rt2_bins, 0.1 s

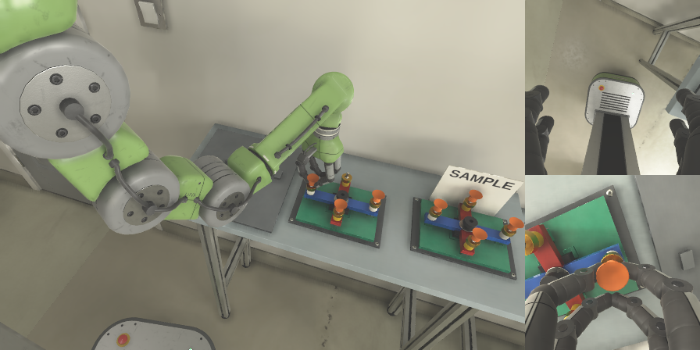R 430 -482 83, 0 0 -100, 51 86 0, 10, tips 18 -13 146, 18 14 146, -18 4 145, -18 -6 145. L 414 96 168, 0 0 -100, 17 -98 0, 126, tips 18 74 147, 18 -74 147, -18 -74 147, -18 74 147. Base. Camera -157 -431 721, 67 10 -74, 15 -99 0

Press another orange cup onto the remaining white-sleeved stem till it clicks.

0 128 128 128 128 128 128 255 128 128 128 128 128 128 128 128 128 128 128 128 128 128 128 128 128 128 0 128 128 128 128 128 128 128 128 128 128 128 128 128 128 128
